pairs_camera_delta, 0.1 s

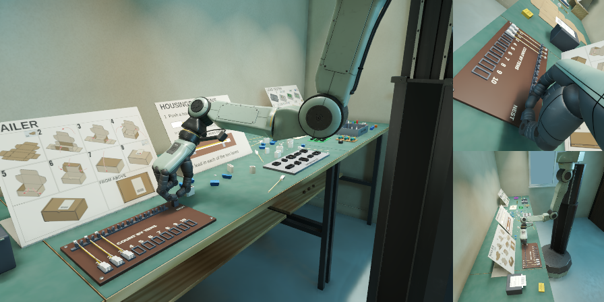R -142 134 830, 2 96 26, -74 19 -64, 0, tips 22 46 129, 25 66 131, 8 54 75, -13 51 67. Base. Camera 1157, -2 -96 -26

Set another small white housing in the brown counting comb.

position x=-1 y=+6 z=+3 rotation rx=-0.1 ry=+0.0 rz=+0.0 grip=+1 thumb thumb_x=+1 thumb_y=+5 thumb_z=-3 index index_x=+1 index_y=-5 index_z=-3 middle middle_x=+0 middle_y=+0 middle_z=+0 ring ring_x=+0 ring_y=+0 ring_z=+0 | base forward=+0 left=+0 turn_left=+0.0
